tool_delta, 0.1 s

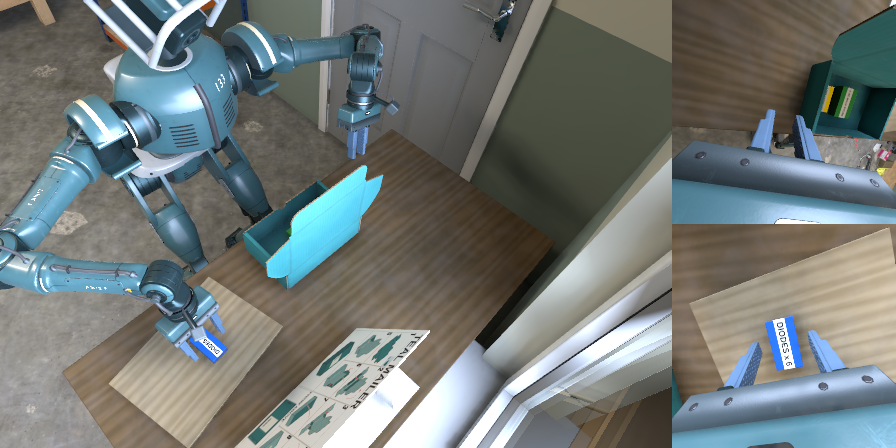R -223 943 341, 22 96 -17, -62 0 -78, 65. L 96 845 805, 0 93 -37, -68 -27 -68, 26. Base. Camera 986, 4 82 57, 100 -5 0

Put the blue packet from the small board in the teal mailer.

R496500512500500500500 L500500500
